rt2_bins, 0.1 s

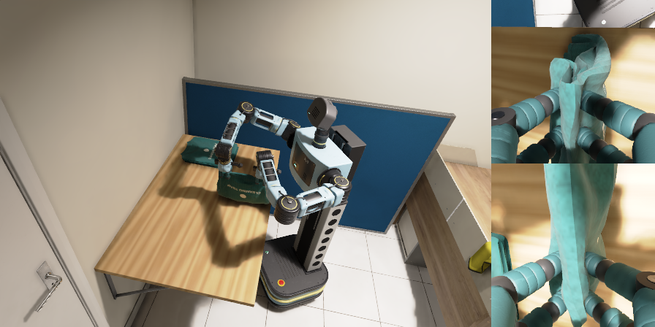R 452 -183 220, -18 -30 -94, 47 81 -35, 4, tips 20 -9 130, 19 12 129, -19 12 131, -19 -8 132. L 285 -86 219, -17 -30 -94, 46 82 -34, 5, tips 17 10 129, 19 -11 132, -19 -10 132, -19 9 130. Base. Camera 828 963 1259, -30 -72 -62, -94 33 8

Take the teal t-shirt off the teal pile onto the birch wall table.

0 130 132 124 128 128 128 255 128 128 128 128 128 128 128 128 128 128 128 128 130 132 124 128 128 128 255 128 128 128 128 128 128 128 128 128 128 128 128 128 128 128
